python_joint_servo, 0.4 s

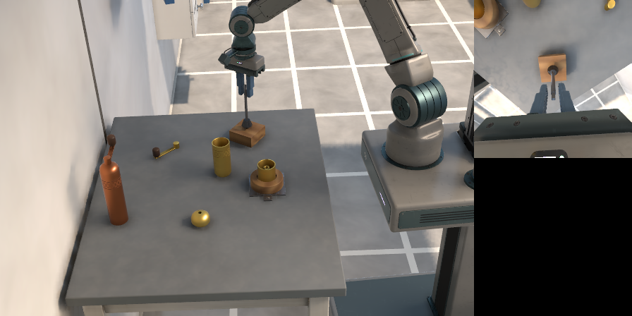R joints 64 33 44 101 -28 57 -61, 488 -268 165, 0 -1 -100, 79 -62 0, 19. Torso joints 548. Base. Camera 596 1477 1175, -3 -81 -58, -100 8 -5
arm.servo_j([1.121, 0.581, 0.767, 1.763, -0.482, 0.990, -1.072])
arm.gripper.move(0.019)
torso.move(0.548)
base.move(0.000, 0.000, 0.000)

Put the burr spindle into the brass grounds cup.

arm.servo_j([1.129, 0.564, 0.778, 1.752, -0.466, 1.014, -1.084])
arm.gripper.move(0.000)
